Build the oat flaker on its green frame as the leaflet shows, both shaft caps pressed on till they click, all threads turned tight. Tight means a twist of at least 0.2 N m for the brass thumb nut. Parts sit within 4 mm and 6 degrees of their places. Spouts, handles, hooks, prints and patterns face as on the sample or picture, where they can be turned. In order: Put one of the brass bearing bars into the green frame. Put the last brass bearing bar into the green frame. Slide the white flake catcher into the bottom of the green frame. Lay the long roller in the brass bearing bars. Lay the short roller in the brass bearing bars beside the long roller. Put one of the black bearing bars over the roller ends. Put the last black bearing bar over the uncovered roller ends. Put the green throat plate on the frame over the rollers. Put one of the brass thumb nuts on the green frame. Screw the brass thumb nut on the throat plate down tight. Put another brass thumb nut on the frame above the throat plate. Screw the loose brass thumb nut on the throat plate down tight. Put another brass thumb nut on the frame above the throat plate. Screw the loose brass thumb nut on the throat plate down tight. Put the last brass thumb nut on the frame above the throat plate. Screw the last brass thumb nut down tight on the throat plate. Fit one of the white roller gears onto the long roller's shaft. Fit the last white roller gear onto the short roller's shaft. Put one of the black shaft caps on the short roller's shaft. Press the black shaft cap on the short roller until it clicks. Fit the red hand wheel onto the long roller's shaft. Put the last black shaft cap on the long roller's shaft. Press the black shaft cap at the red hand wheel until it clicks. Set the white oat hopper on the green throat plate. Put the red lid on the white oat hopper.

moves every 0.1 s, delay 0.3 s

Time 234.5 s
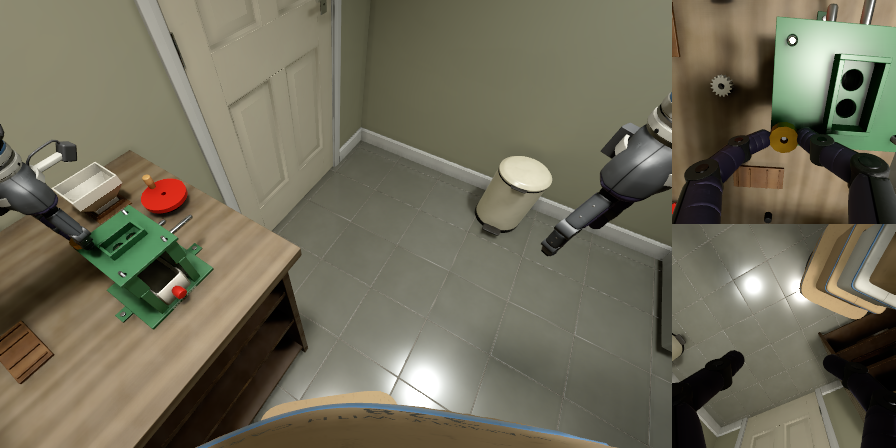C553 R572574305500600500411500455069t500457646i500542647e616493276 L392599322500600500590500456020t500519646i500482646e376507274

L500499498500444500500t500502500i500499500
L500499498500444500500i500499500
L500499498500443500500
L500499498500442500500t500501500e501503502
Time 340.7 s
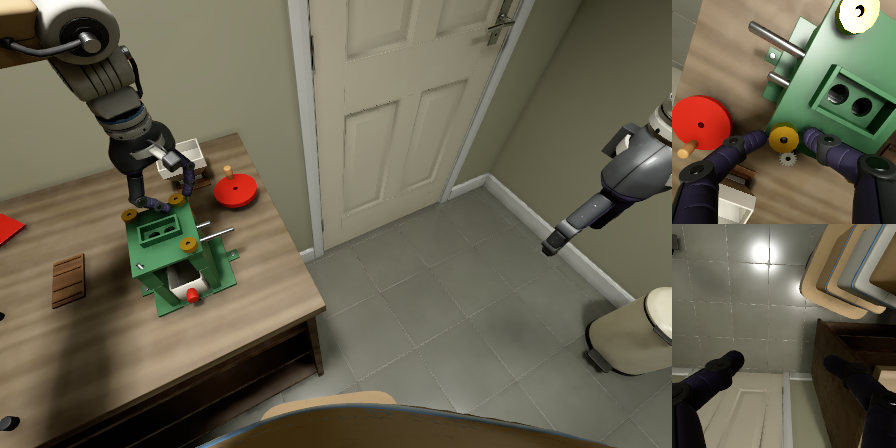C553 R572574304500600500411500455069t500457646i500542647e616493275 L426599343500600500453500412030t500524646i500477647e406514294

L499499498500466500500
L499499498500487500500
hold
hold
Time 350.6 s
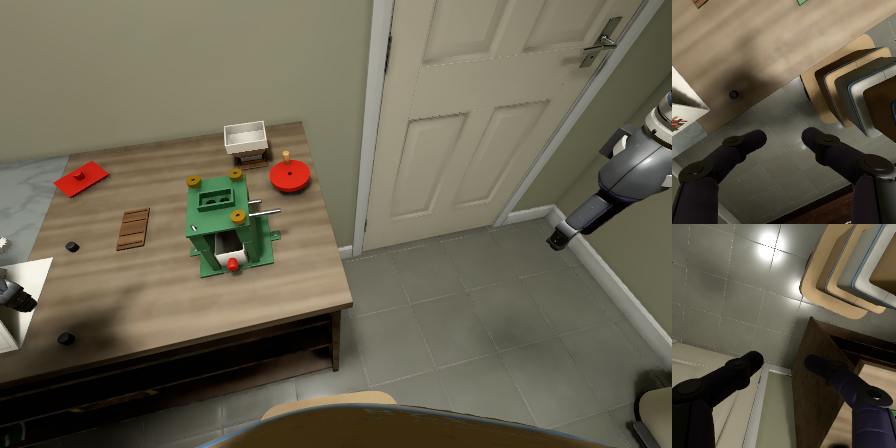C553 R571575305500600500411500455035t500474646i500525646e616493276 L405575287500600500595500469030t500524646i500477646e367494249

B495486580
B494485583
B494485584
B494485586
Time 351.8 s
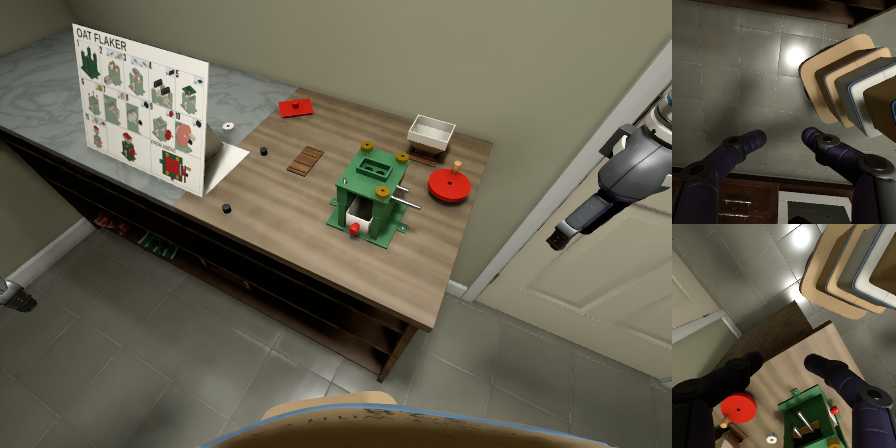C553 R571574305500600500411500455035t500474646i500525646e615493280 L405575287501600500595500469030t500524646i500477646e367495245

B495486580
B495487576
B495488572
B495488569
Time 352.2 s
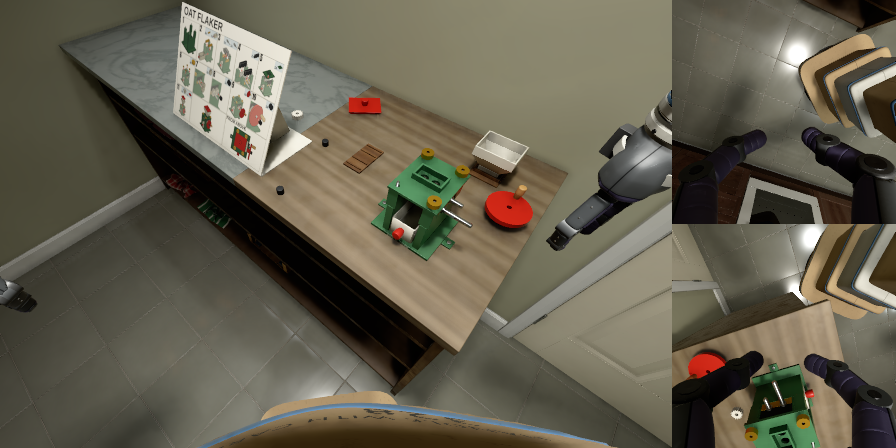C553 R571574305500600500411500455035t500474646i500525646e616493276 L405575287500600500595500469030t500524646i500477646e367495250

B495488564
B496490559
B496491554
B497491550
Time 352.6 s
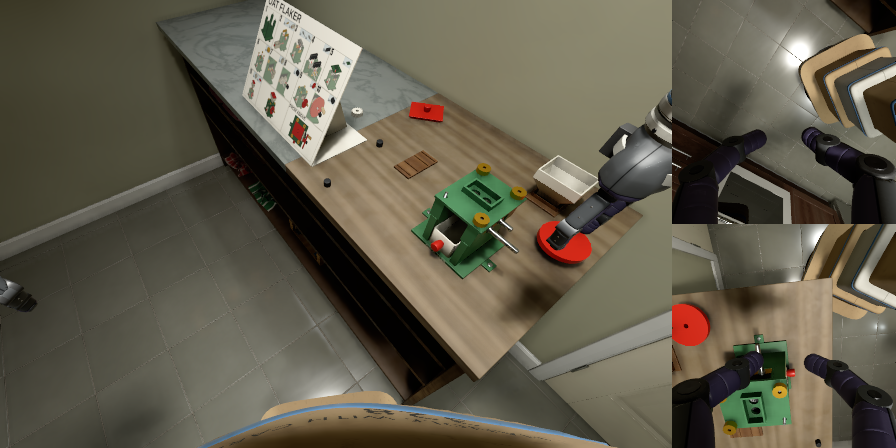C553 R571574305500600500411500455035t500474646i500525646e616493276 L405575287500600500595500469030t500524646i500477646e367495250

B497492543
B497494538
B497495531
B498496525
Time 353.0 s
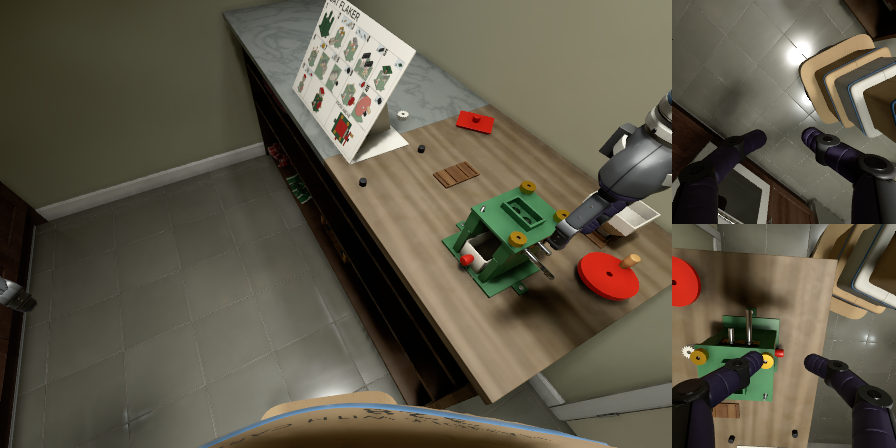C553 R571574305500600500411500455035t500474646i500525646e616493276 L405575287500600500595500469030t500524646i500477646e367495250

B499497519
B499498511
B500499505
hold
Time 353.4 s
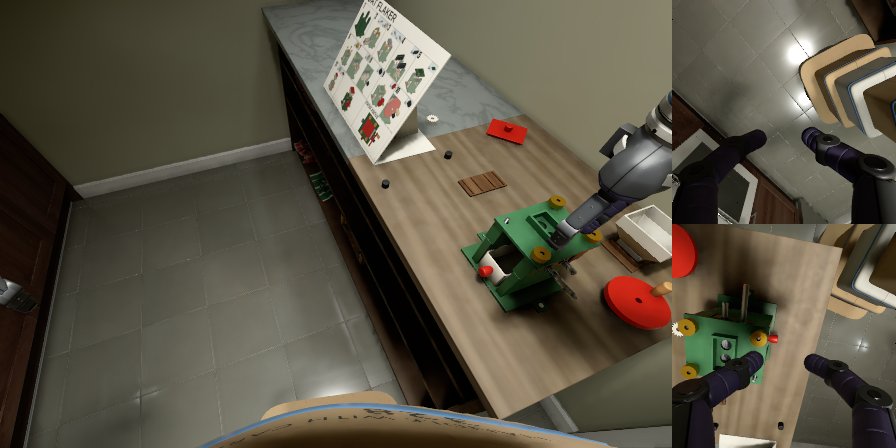C553 R571574305500600500411500455035t500474646i500525646e616493277 L405575287500600500595500469030t500524646i500477646e367494249

hold
hold
hold
R508500505500498500500
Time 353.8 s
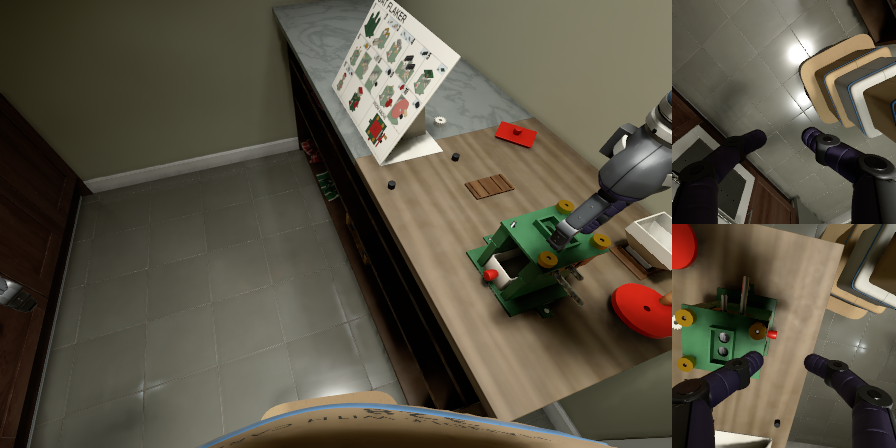C553 R571574305500600500411500455035t500474646i500525646e616493276 L405575287500600500595500469030t500524646i500477646e367494250

R516501513500496499500
R526502522501494498500
R533502530501491497500
R539503535501487497500
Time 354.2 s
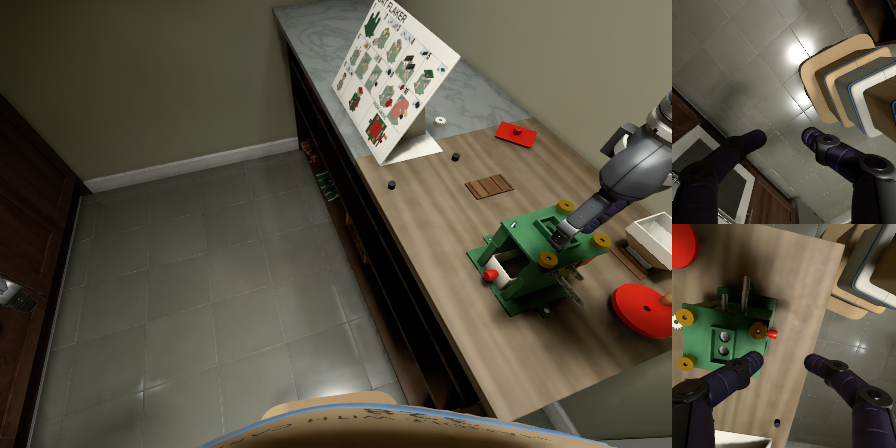C553 R573575307500600500411500454035t500474646i500525646e617495276 L405575287500600500595500469030t500524646i500477646e367494250

R543504538501485496500e496502507
R543504538502483495500
R544503539502481494500
R543503538501480493500
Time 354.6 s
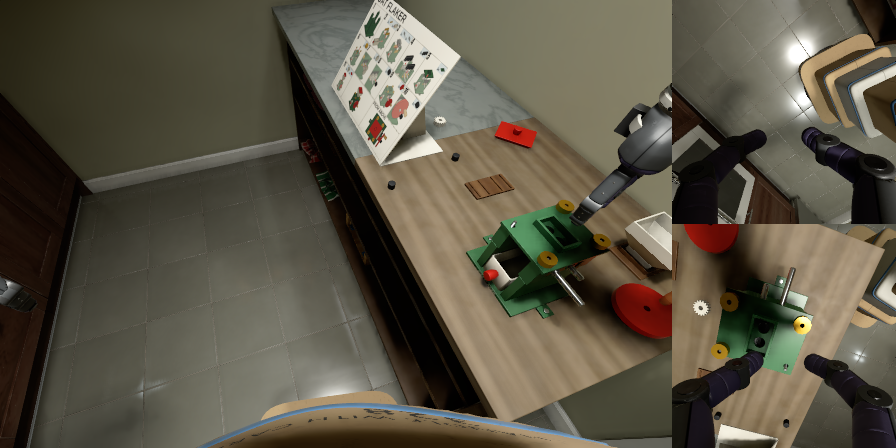C553 R586576318503600500418502443035t500474646i500525646e618497277 L405575287500600500595500469030t500524646i500477646e367494250

R544503540501479493500
R544504540501479493500
R545504538500478492500
R548507533500477492500
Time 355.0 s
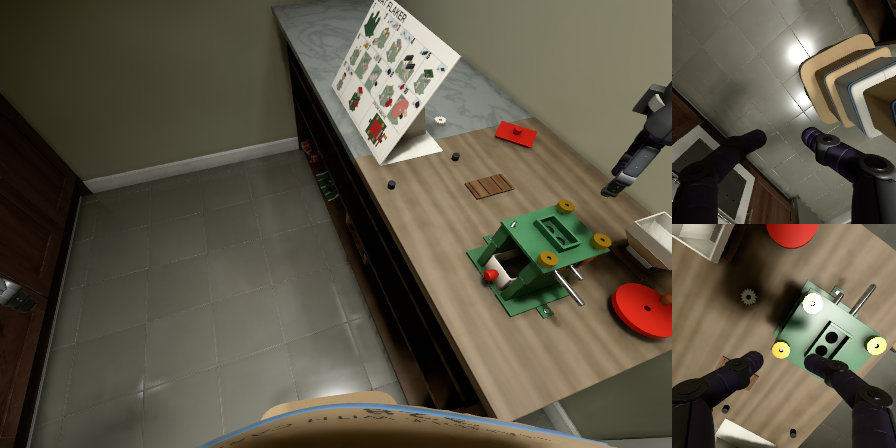C553 R604578333509600502435507424035t500474646i500525646e614498282 L405574287500600500595500469030t500524646i500477646e367494249

R550511525499478492500
R552517512499479492500
R551521499499479492500
R550525484498479492500e526523488
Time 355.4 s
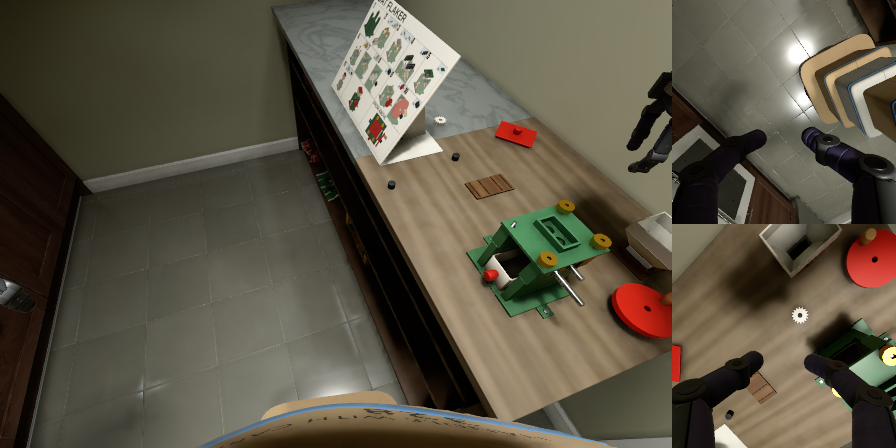C553 R626581350518598505466511406035t500474646i500525646e607505294 L405574287500600500595500469030t500524646i500477646e367494249

R546526474498480493500e534522478
R543527469497481493500e535524473
R540527468497483493500e532526470
R540528467497484494500e529528468
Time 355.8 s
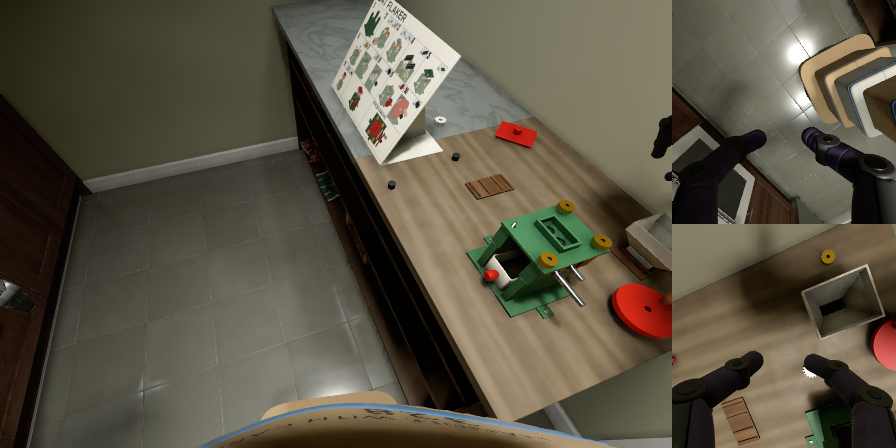C553 R645589349525597507493509401035t500474646i500525646e612512293 L405574286500600500595500469030t500524646i500477646e367494249

R538527468497486495500e523527472
R534528475498490495500e514522481
R528530482499492496500e507519491
R518525492e500515501
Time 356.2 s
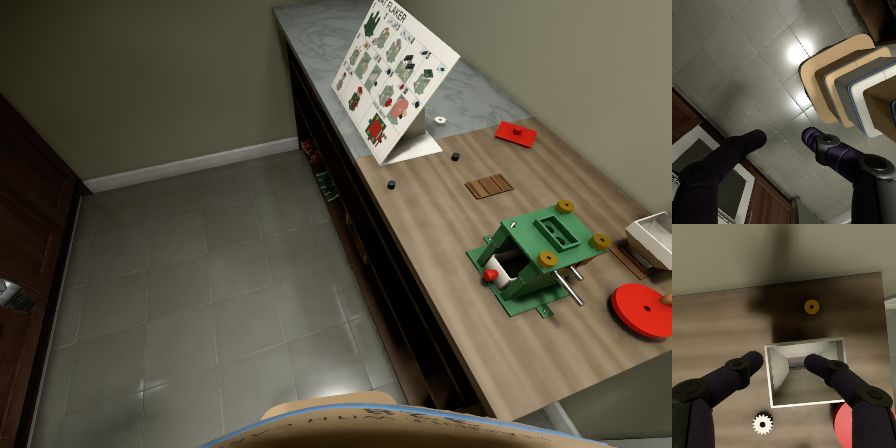C553 R663602336531595510519504402035t500474646i500525646e626522280 L405574287500600500595500469030t500524646i500477646e367494249

R510517498
R504509500
hold
R499498498500500500500
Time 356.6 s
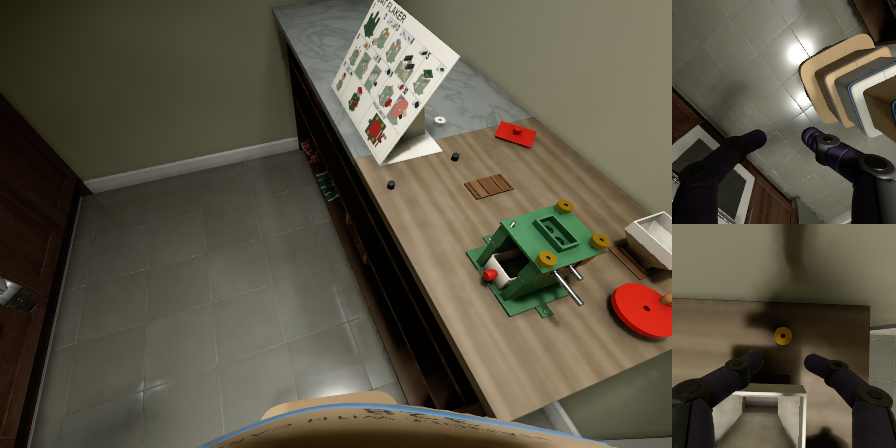C553 R675614329534593511530500405035t500474646i500525646e629531275 L405575287500600500595500469030t500524646i500477646e367495250

hold
hold
hold
hold
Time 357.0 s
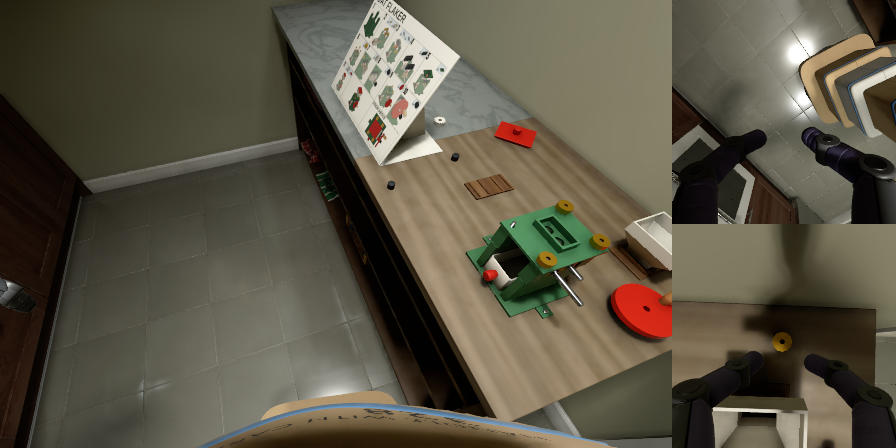C553 R676617329534593511530500405035t500474646i500525646e629532276 L405575287500600500595500469030t500524646i500477646e367495249

R498498499
R497497499
hold
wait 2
R501508500
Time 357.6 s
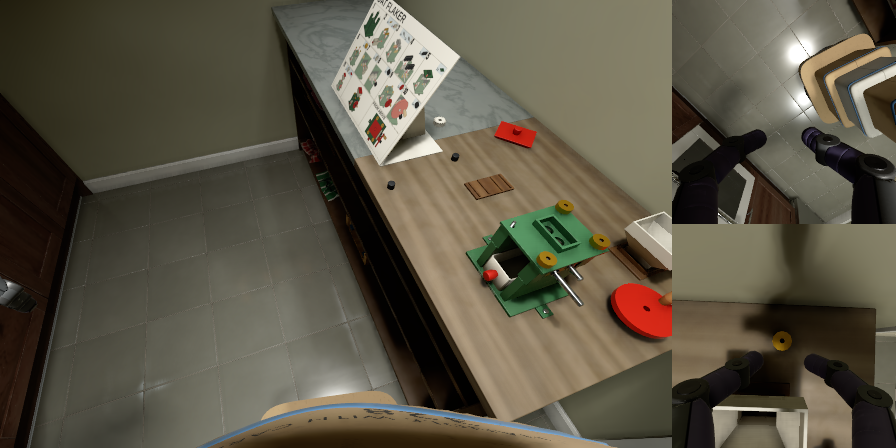C553 R676617329534593511530500405035t500474646i500525646e629532276 L405575287500600500595500469030t500524646i500477646e367495249

R503518501
R504525502
R505527502
R505524501
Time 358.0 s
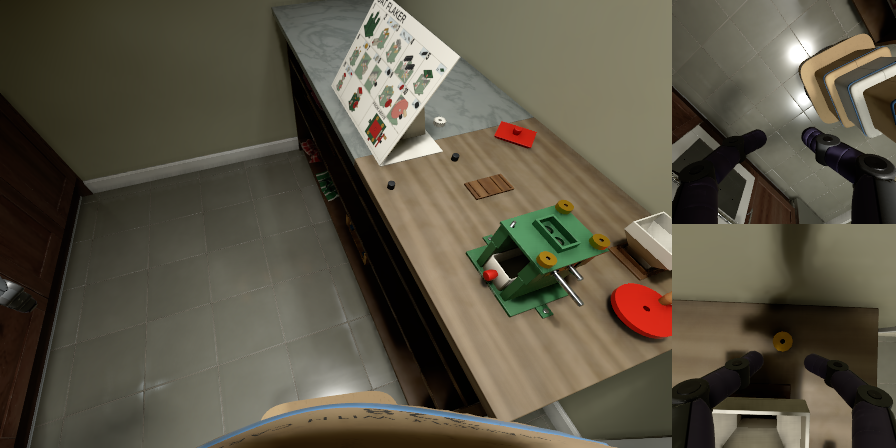C553 R676620329534593511530500405035t500474646i500525646e628533277 L405575287500600500595500469030t500524646i500477646e367495250

R504518500
R504512500
R503509500
R501504500
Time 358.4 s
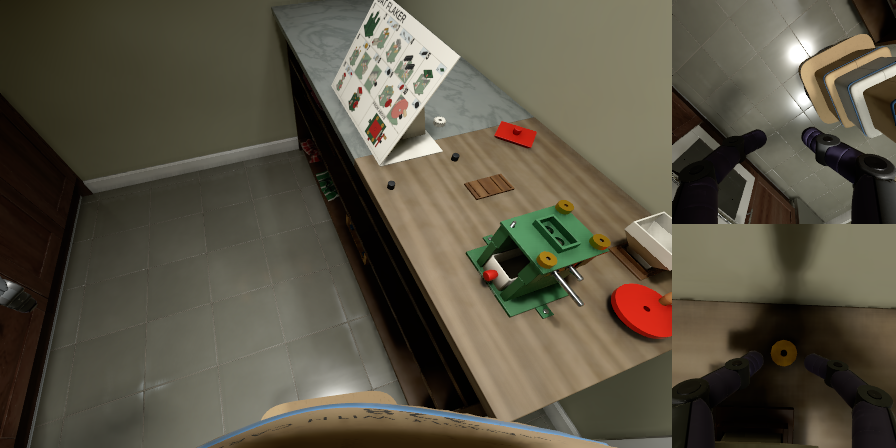C553 R679631330534593511530500405035t500474646i500525646e624540283 L405575287500600500595500469030t500524646i500477646e367495249

R500500499500500499500
hold
hold
Rt500505500i500496500
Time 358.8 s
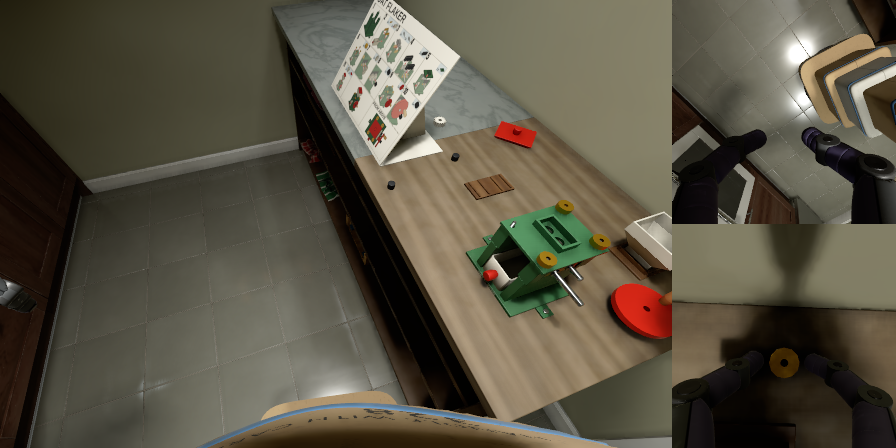C553 R680634331534593511530500405035t500474646i500525646e620546286 L405575287500600500595500469030t500524646i500477646e367495249

hold
Rt500505500i500495500
Rt500505500i500495500
Rt500505500i500496500
Rt500506500i500495500
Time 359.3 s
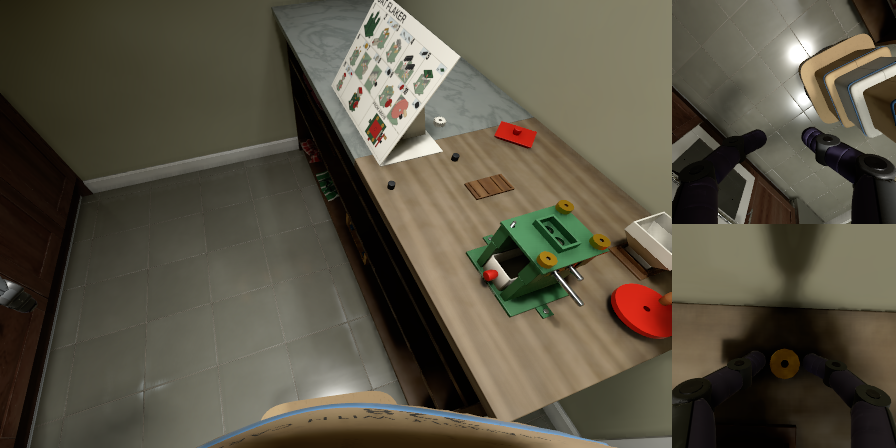C553 R680634331535593511530500405030t500477646i500523646e620546287 L405575287500600500595500469030t500524646i500477646e367495249

Rt500503499i500496499
Rt500508496i500487495
Rt500514494i500479491
Rt500515494i500478491
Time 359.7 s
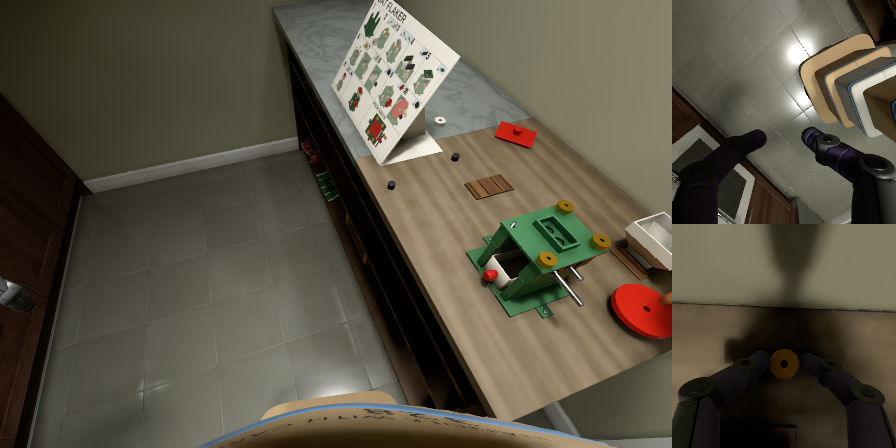C553 R680634331535593511530500405023t500480647i500520647e620546287 L405575287500600500595500469030t500524646i500477646e367495249

R498497498t500515494
R496488498
R495477497
R493468496
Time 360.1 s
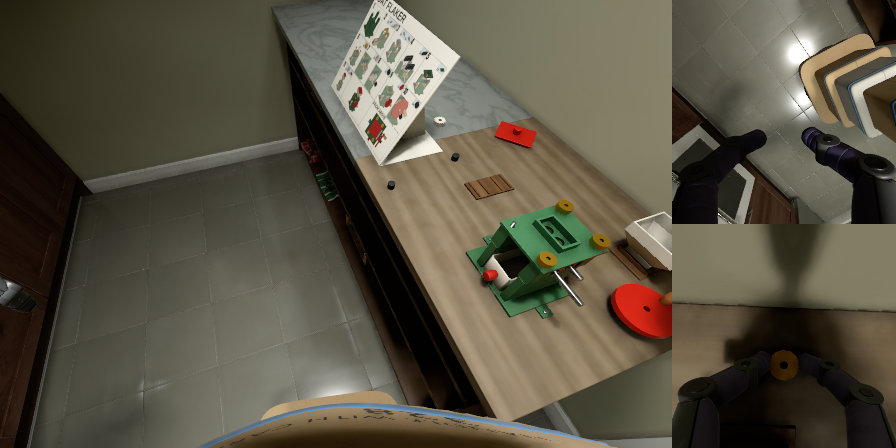C553 R680635331535593511530500405020t500482646i500518646e620546286 L405575287500600500595500469030t500524646i500477646e367494249

R492464496
R492463497500499500500
R491463498499497501500
R482461504497491502500
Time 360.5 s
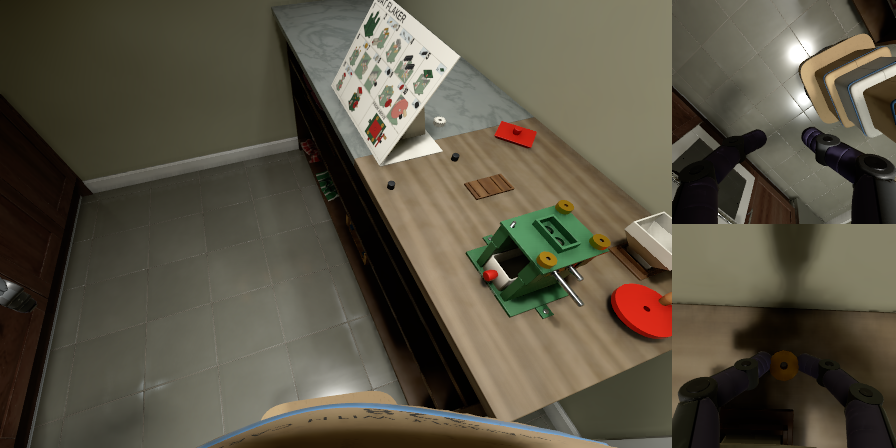C553 R679627330535593511530500405019t500482645i500518646e625538282 L405575287500600500595500469030t500524646i500477646e367495249

R472460512496485503500
R463460519496480503500
R457461523495476504500
R453462523495472504500
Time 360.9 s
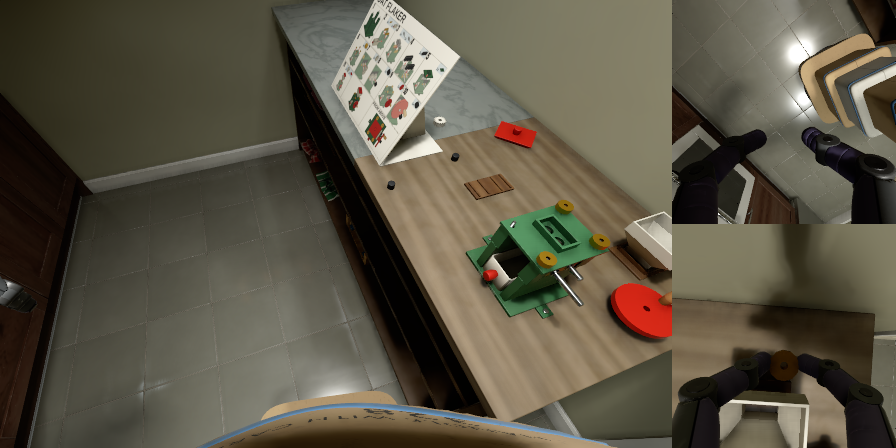C553 R673610332532594512539499408019t500482645i500518646e628528277 L405575287500600500595500469030t500524646i500477646e367495250

R450465521496469505500
R446471513497467505500
R441476506498465504500e498483497
R440485497499464504500e503488491
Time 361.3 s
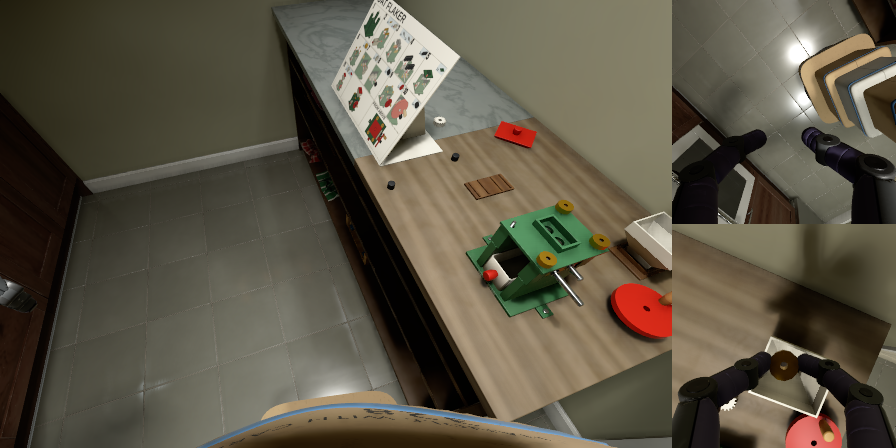C553 R658596340524596516565496424019t500482645i500518646e626522280 L405575287500600500595500469030t500524646i500477646e367495249

R438492490500463504500e506493487
R438499484501464504500e509501485
R438502480502464504500e510505484
R438504479504465504500
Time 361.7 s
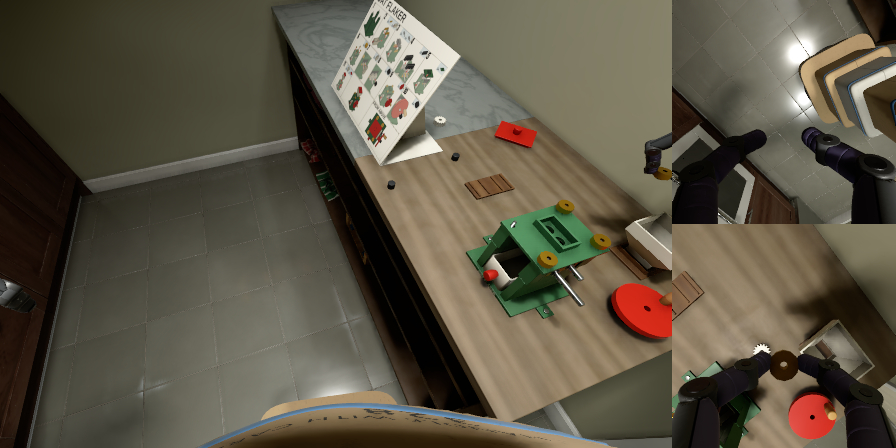C553 R635587345510597521593498464019t500482645i500518646e626516278 L405574287500600500595500469030t500524646i500477646e367494249

R439504479505467503500
R438504479505469503500
R439504479505473503500
R443504480505478502500
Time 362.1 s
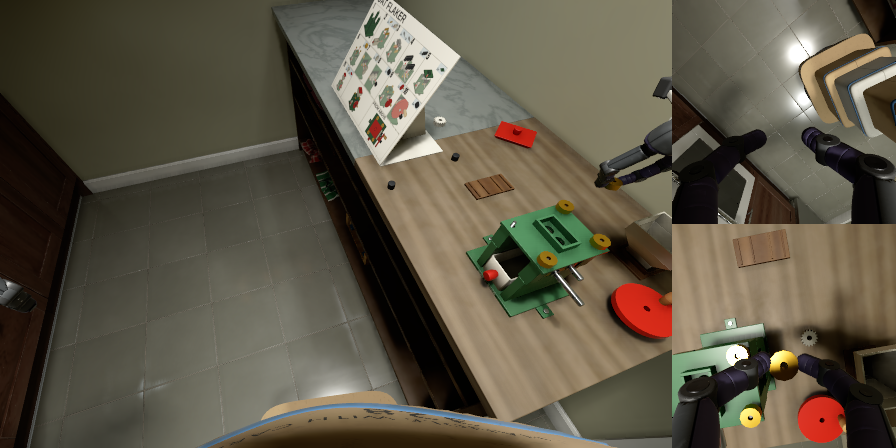C553 R606588338493596526598502521019t500482645i500518646e630519270 L405575287500600500595500469030t500524646i500477646e367494249

R449504482504482502500
R464508487502489502500
R479511492501494502500
R490509496
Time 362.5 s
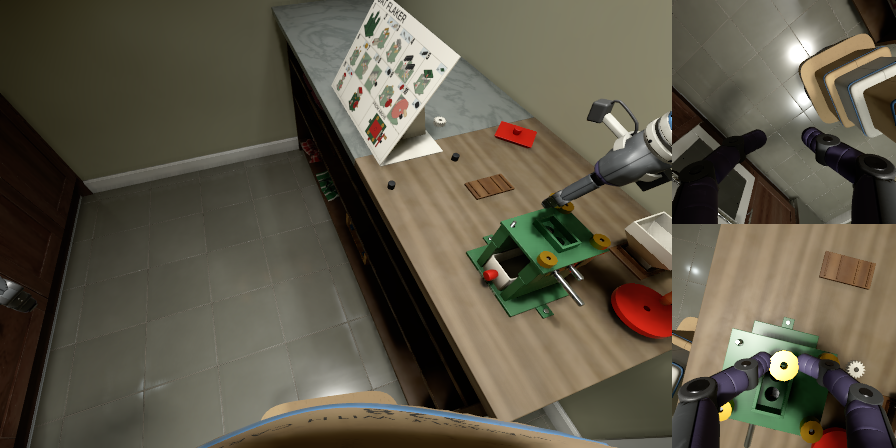C553 R582589330482594529584499554019t500482645i500518646e630519272 L405575287500600500595500469030t500524646i500477646e367494250

hold
R499499498
hold
hold
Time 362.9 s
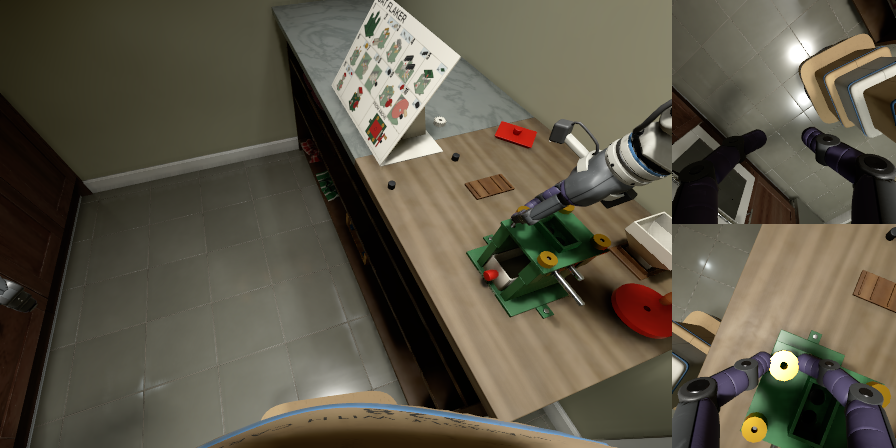C553 R574593328479593529579499561019t500482645i500518646e629519274 L405575287500600500595500469030t500524646i500477646e367494250

hold
R500499499
R501500499
hold
hold
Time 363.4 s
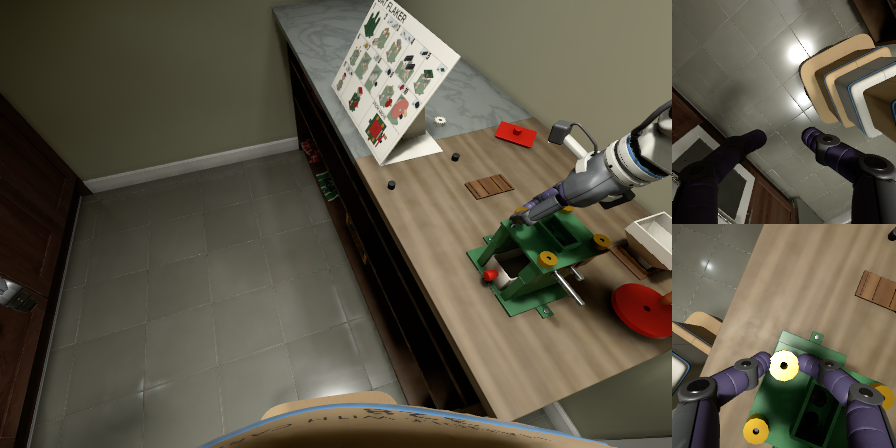C553 R574593328478593529579500561019t500482645i500518646e629520274 L405575287500600500595500469030t500524646i500477646e367494250

hold
R499503500
R499508501501500500500
R499508501
R500504500
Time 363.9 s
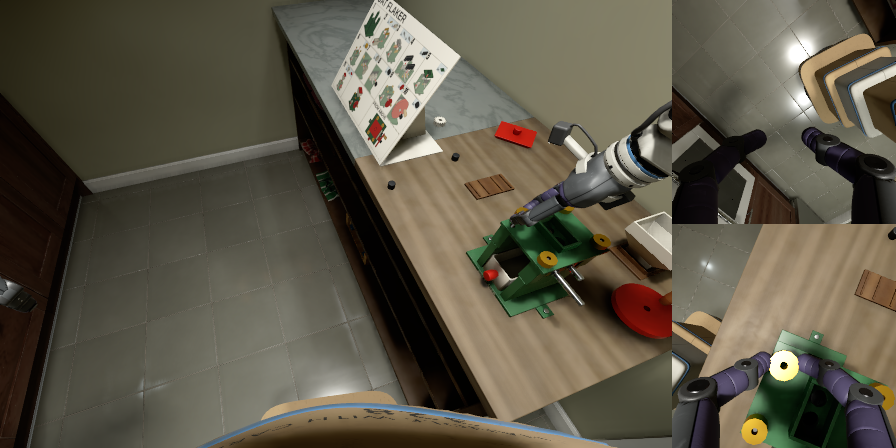C553 R574594328478593529579500561019t500482645i500518646e629520273 L405575287500600500595500469030t500524646i500477646e367494250

R500502499
R500503499
R500504498
R500503498
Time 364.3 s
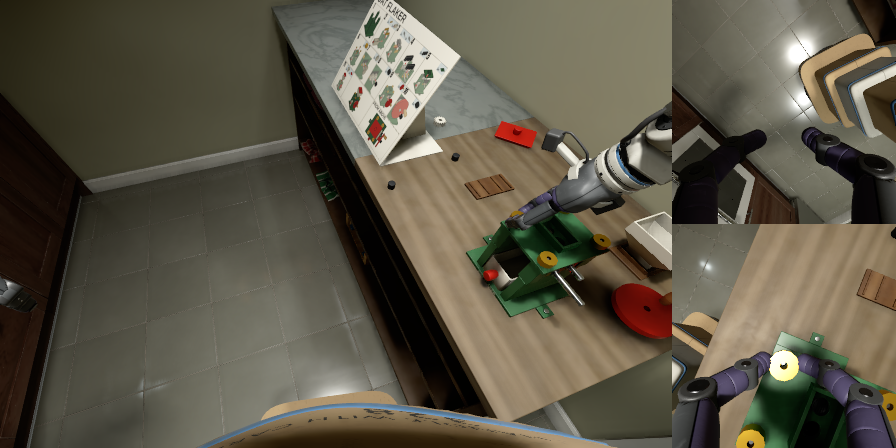C553 R574597329478593529579500561019t500482645i500518646e629521274 L405575287500600500595500469030t500524646i500477646e367494249

R500502499
hold
hold
hold
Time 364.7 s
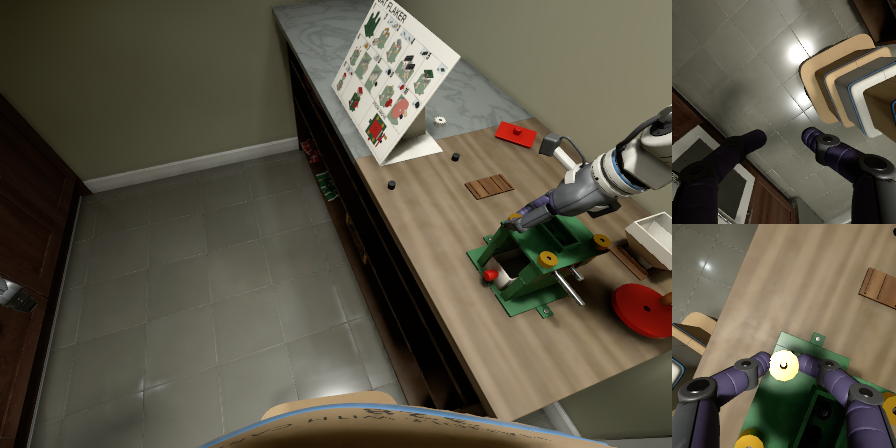C553 R574599329478593529579500561019t500482645i500518646e629522274 L405575287500600500595500469030t500524646i500477646e367494250

R500500499499499499500t500507498i500489496
R500500499497498498500t500501500i500499500
R500499499493497495500t500498500i500502500
R499499500489496491500t500497500i500503500
R499498500488496489500e469476533
R498497500487496488500
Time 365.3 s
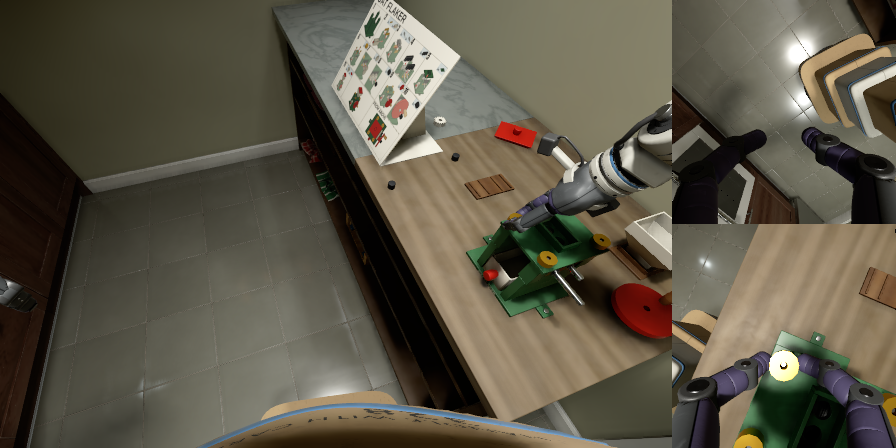C553 R574598329479594528578500562021t500481646i500518646e628521276 L405575287500600500595500469030t500524646i500477646e367494250

R499497499488496489500
R498497499490496490500
R499497499494495494500t500499500i500501500
R500497499498494497500t500498500
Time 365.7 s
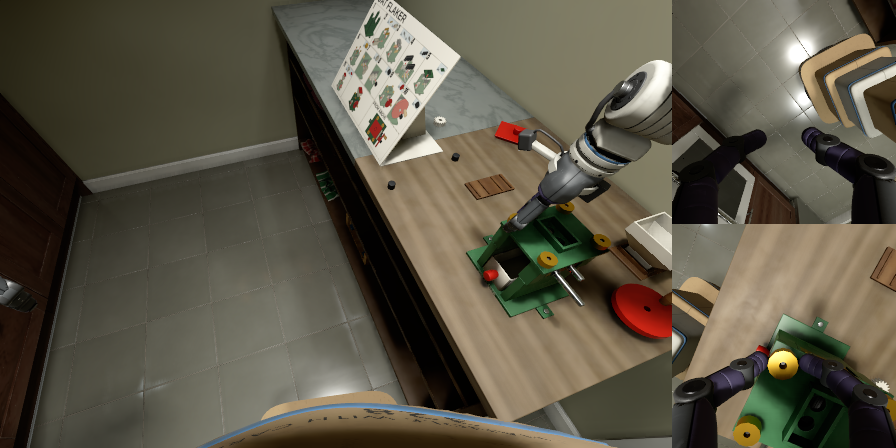C553 R574598329493599508574500567027t500478646i500521646e615511290 L405575287500600500595500469030t500524646i500477646e367494249

R501498498500495499500
Ri500501500
R500499499
hold
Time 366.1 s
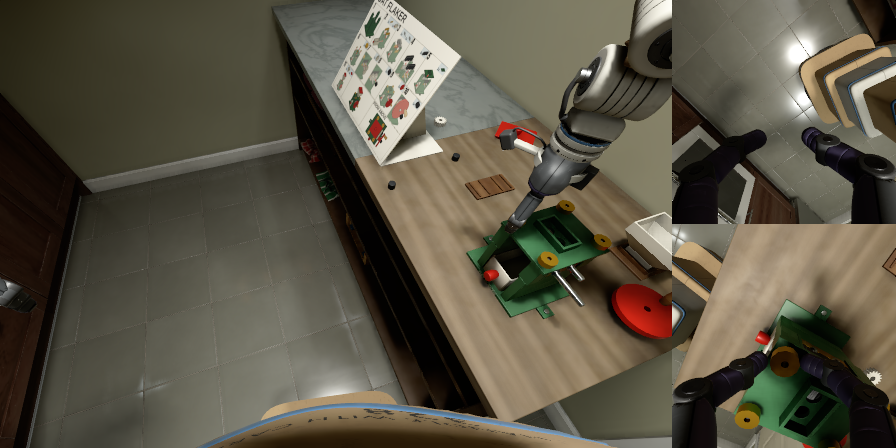C553 R574598329500600500569500572029t500477646i500522646e610509294 L405575287500600500595500469030t500524646i500477646e367494249

Rt500505500i500496500
R500499499500501500500
R500499499500503500500
R500499499500506500500t500504498i500493498
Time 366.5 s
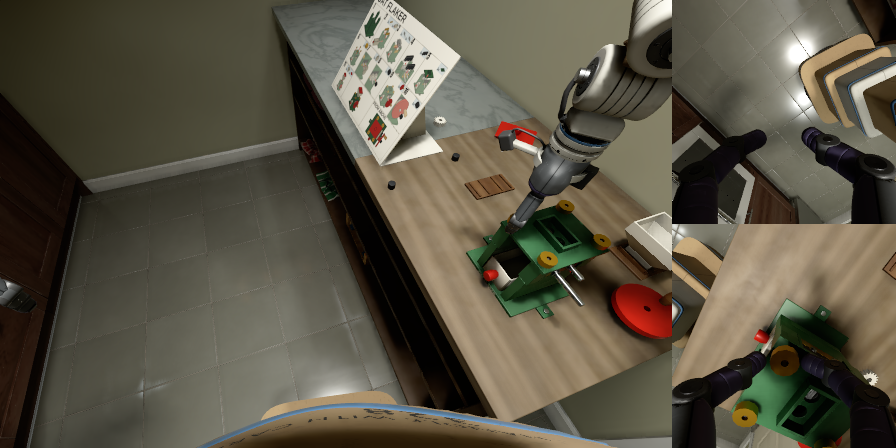C553 R574598329501600500568500573030t500476646i500523646e610509294 L405575287500600500595500469030t500524646i500477646e367494249

R500499499500511500500t500516493i500477490
R500499499500523500500t500526487i500463480
R500498499500536501500t500526486i500462478
R501498498500547500500t500527487
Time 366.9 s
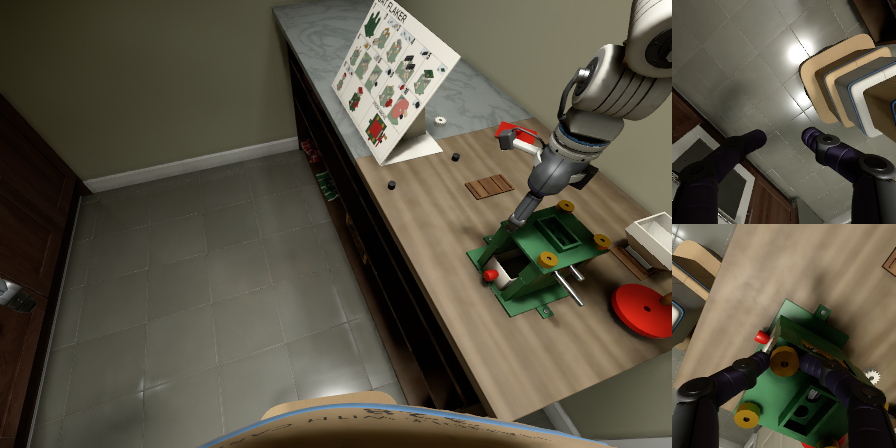C553 R574598329501600500571500570023t500480646i500520646e610509294 L405575287500600500595500469030t500524646i500477646e367494249

R501498498500553500500t500525488i500463480e500502501
R501498497500556500500i500464480e498496500
R500498497500557500500t500524489i500465481
R500498497500558500500t500523489
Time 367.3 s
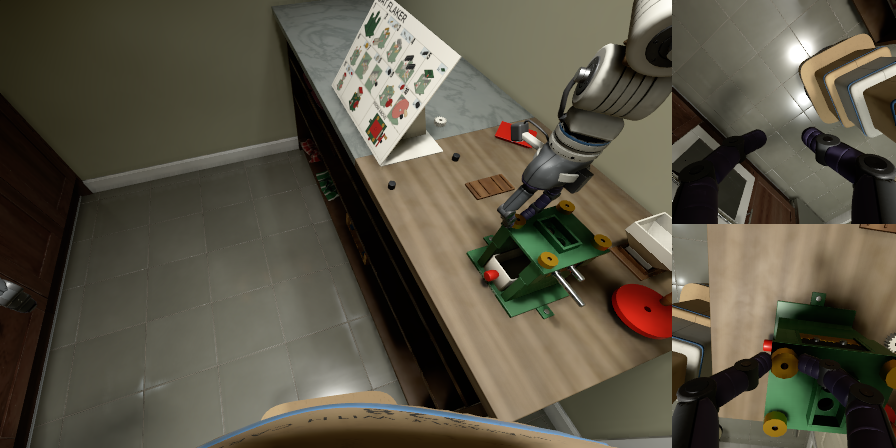C553 R574598329500600500596500529019t500483645i500518645e610511294 L405575287500600500595500469030t500524646i500477646e367494249

R500498497500558500500i500466482
R499498497500557500500e497496501
R498498497500556500500i500467483
R498498498500557500500
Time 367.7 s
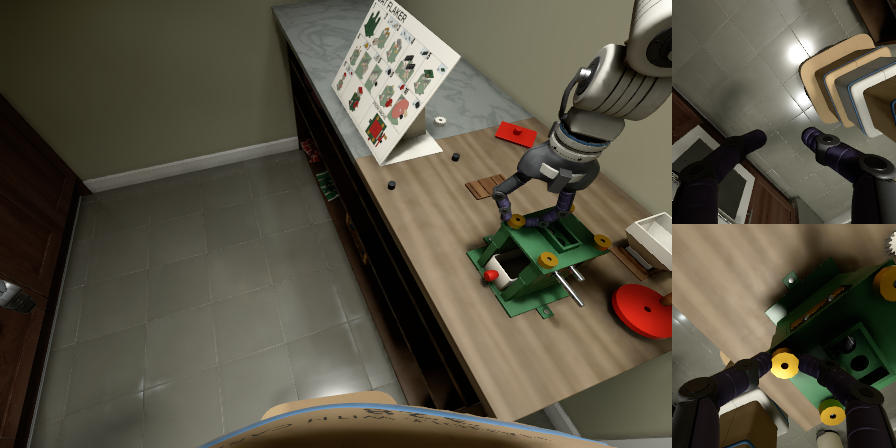C553 R574598329500600500587500450019t500483645i500518645e611511294 L405575286500600500595500469030t500524646i500477646e367494249

R498498498500558500500t500522490e498502502
R498498498500557500500
R497498499500557500500e496496502
R497498499500558500500
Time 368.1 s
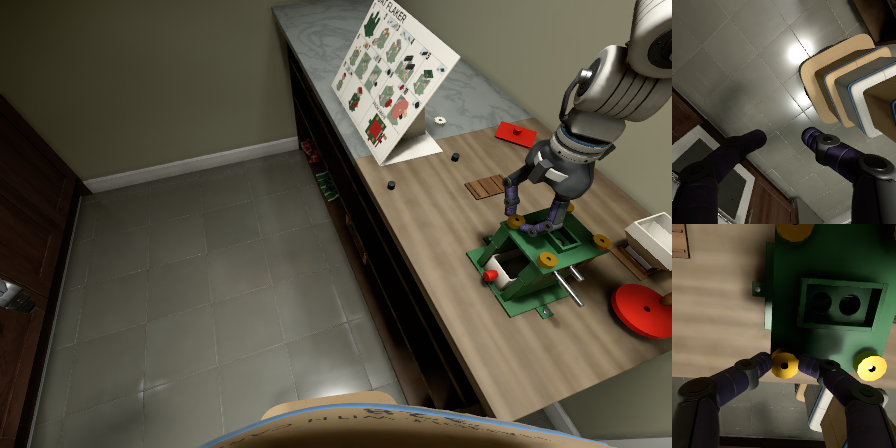C553 R574598329500600500522500402019t500483645i500518645e611511294 L405575287500600500595500469030t500524646i500477646e367495249

R497498500500558500500i500468484
R497498500500557500500e499503502
R498498500501557500500t500521490i500469484e497495500
R498498501501557500500
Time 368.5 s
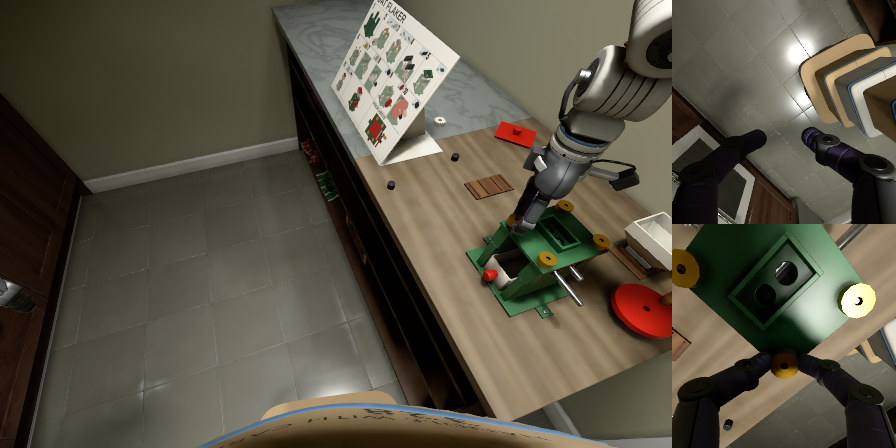C553 R574598329500600500443500418019t500482645i500518645e610511294 L405575287500600500595500469030t500524646i500477646e367495249

R498498501501558500500t500521491i500470485e498499501
R499498501500557501500
R499498501500557501500e499501501
R499498501500558500500e498497501
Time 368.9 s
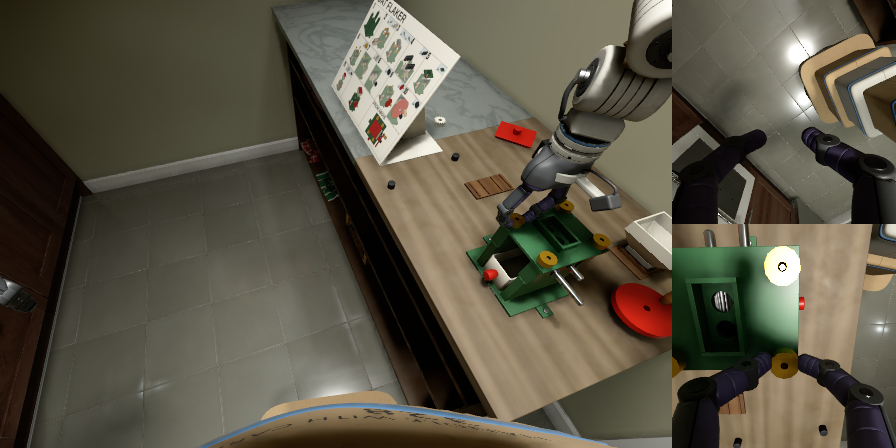C553 R574598329500600500400500496019t500482645i500518645e610511295 L405574287500600500595500469030t500524646i500477646e367494250

R500498501501558499500
R500498501501558500500t500521491i500471486e499501501
R501498501501557500500
R501498501501559500500t500520491i500473487
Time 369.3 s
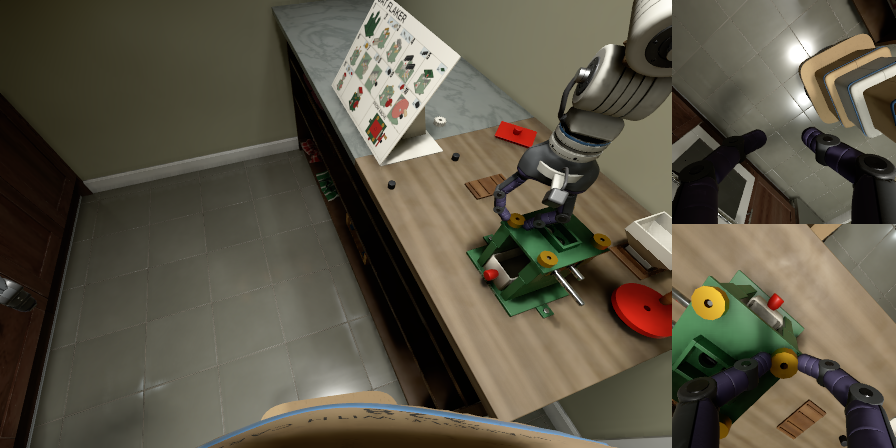C553 R574598329500600499429501571019t500482645i500517645e610511295 L405575287500600500595500469030t500524646i500477646e367494250

R501499500500555500500t500519492i500474488
R502498500500534500500
hold
hold
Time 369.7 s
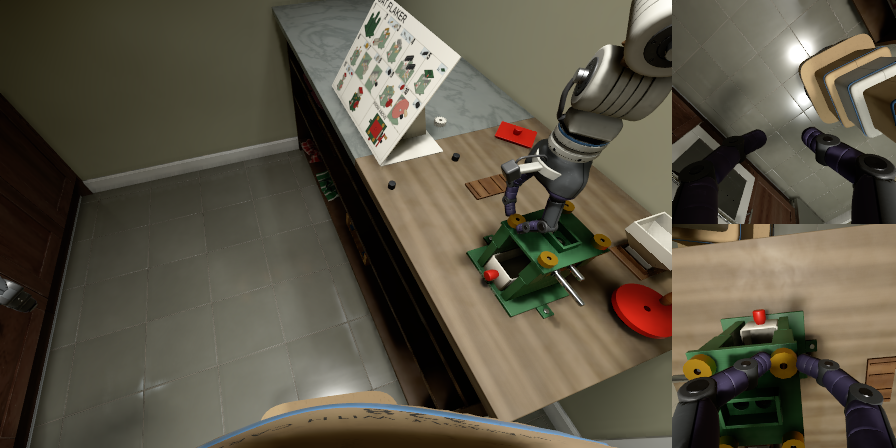C553 R573598329500600500495500600019t500482645i500517645e611512295 L405575287500600500595500469030t500524646i500477646e367494250

R501499499501500500500t500519492i500475489
hold
Rt500518492i500476489
Rt500514494i500481492
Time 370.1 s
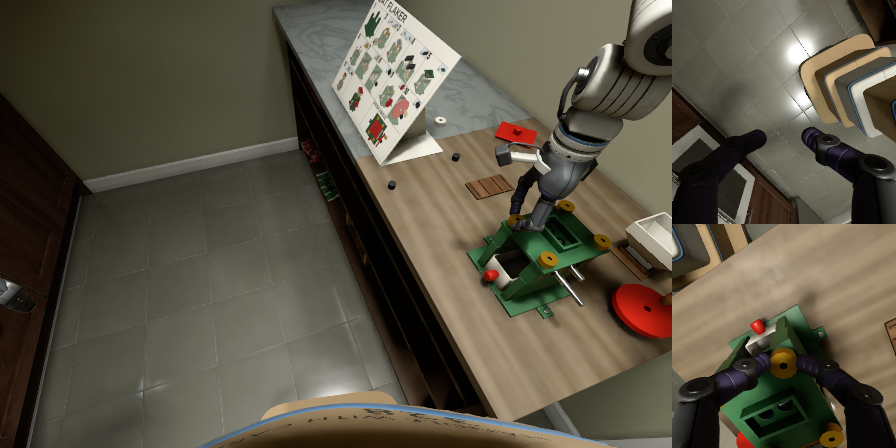C553 R574598329500600499525501597019t500482645i500517645e611513295 L405575287500600500595500469030t500524646i500477646e367494249

R501498499500497500500t500505499i500493498
R501498499500493500500t500499500i500501500e497496501
R501499499500482500500t500497500i500503500
R501499499500470500500
